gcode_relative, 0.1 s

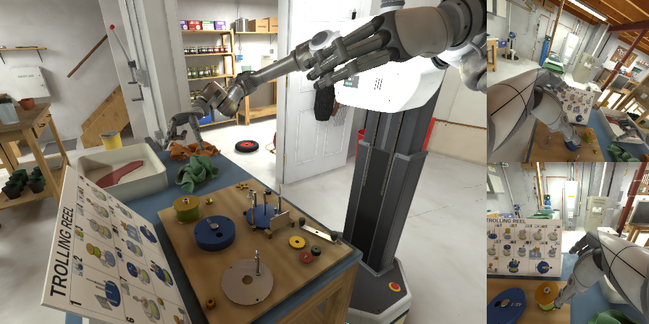R 724 -167 232, 26 55 -79, 97 -16 20, 71, tips 9 -10 133, 17 108 136, 7 47 80, -11 43 72. L 538 255 468, 34 -78 -52, -94 -34 -11, 104, tips 9 10 133, 25 -112 135, 6 -113 135, -11 -113 131. Base. Camera 852 558 498, -39 -82 -43, -89 44 -4

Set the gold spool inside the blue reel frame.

T1 G91 G1 X-2.5 Y-0.3 Z-11.5 A0.4 B2.6 C-1.6 S71.5
